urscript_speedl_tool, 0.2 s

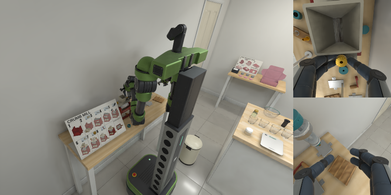R 263 784 1551, -11 77 63, 99 1 17, 36, tips 0 -27 145, 12 26 146, -12 26 146. L -105 811 1247, 0 100 0, -65 0 76, 23, tips 0 20 145, 12 -19 146, -12 -20 147. Base. Camera 981, 6 53 84, 99 -11 0

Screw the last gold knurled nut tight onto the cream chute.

speedl(in_tool([0.000, 0.000, 0.000, 0.00, 0.00, 0.00]), a=5) # right
rq_move(183) # right
set_thumb([0.000, 0.000, 0.000]) # right
set_index([0.000, 0.000, 0.000]) # right
set_middle([0.000, 0.000, 0.000]) # right
speedl(in_tool([0.002, 0.003, 0.000, 0.00, 0.01, -1.24]), a=5) # left
rq_move(202) # left
set_thumb([0.000, 0.009, 0.005]) # left
set_index([0.000, -0.005, 0.005]) # left
set_middle([0.000, 0.000, 0.000]) # left
set_base([0.000, 0.000, 0.00])
